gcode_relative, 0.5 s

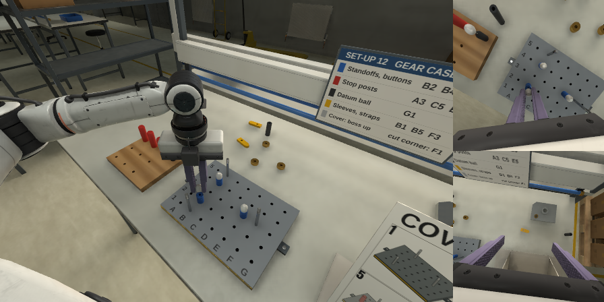R 438 -334 310, 28 -9 -95, -31 -95 0, 128. L 418 215 88, 0 0 -100, 37 -93 0, 16. Base. Camera 148 30 501, 69 27 -67, 37 -93 0

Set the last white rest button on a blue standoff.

T2 G91 G1 X0.1 Y-0.1 Z-7.6 A0.0 B0.0 C0.0 S0.2
